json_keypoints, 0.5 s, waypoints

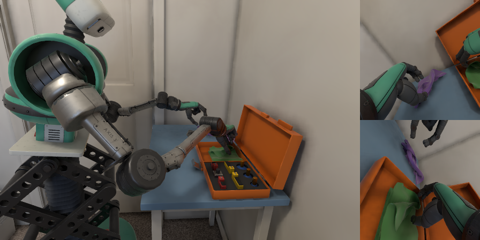R 639 -72 799, 52 -5 -85, 50 83 25, 55, tips 15 12 124, 23 82 125, 6 82 126, -10 40 66, -21 39 59. L 582 123 863, 54 -7 -84, -84 -4 -53, 36, tips 15 -21 124, 24 -72 125, 6 -72 125, -10 -40 66, -21 -40 59. Base. Camera 187 -756 1175, 29 90 -31, 95 -30 3
{"right": {"points": [576.7, -65.4, 901.7, 620.2, -103.1, 789.9, 657.3, -40.8, 808.4], "thumb": [15.0, 11.9, 124.5], "index": [23.4, 81.9, 125.5], "middle": [6.4, 81.6, 125.5], "ring": [-10.1, 40.0, 66.1], "little": [-21.4, 39.0, 59.5]}, "left": {"points": [517.3, 131.8, 963.5, 558.3, 121.7, 847.8, 605.2, 124.1, 877.5], "thumb": [15.0, -21.3, 124.4], "index": [24.2, -72.0, 125.1], "middle": [6.2, -71.8, 125.4], "ring": [-10.1, -40.0, 65.9], "little": [-21.1, -39.5, 59.2]}, "base": [0.0, 0.0, 0.000]}

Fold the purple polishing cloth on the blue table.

{"right": {"points": [572.6, -83.0, 906.2, 623.4, -101.5, 792.7, 656.8, -41.2, 822.6], "thumb": [15.1, 12.1, 124.5], "index": [23.4, 81.6, 125.5], "middle": [6.3, 81.2, 125.5], "ring": [-10.1, 39.9, 66.1], "little": [-21.3, 38.8, 59.6]}, "left": {"thumb": [14.9, -21.8, 124.4], "middle": [6.2, -72.4, 125.5], "ring": [-10.2, -40.1, 65.4], "little": [-21.6, -39.6, 58.7]}, "base": [0.2, 0.0, 0.000]}
